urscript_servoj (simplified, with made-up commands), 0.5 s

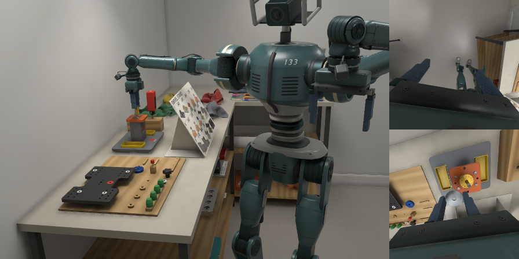R joints 102 124 -90 81 82 -98 22, 104 -715 217, 0 0 -100, -90 -43 0, 41. L joints 130 51 -115 86 -67 99 -149, 476 325 392, 0 0 -100, 0 -100 0, 110. Torso joints 491. Base. Camera 1353 554 673, -76 -56 -32, -58 81 -4
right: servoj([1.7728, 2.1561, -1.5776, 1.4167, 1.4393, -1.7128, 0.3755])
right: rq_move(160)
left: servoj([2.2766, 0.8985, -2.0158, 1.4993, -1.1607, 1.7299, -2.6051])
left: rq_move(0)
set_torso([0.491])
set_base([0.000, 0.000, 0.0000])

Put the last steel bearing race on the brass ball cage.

right: servoj([1.7611, 2.1454, -1.5865, 1.2615, 1.4258, -1.6759, 0.2327])
right: rq_move(200)
left: servoj([2.2780, 0.8974, -2.0153, 1.4972, -1.1599, 1.7321, -2.6058])
set_torso([0.490])
set_base([0.000, 0.000, 0.0002])
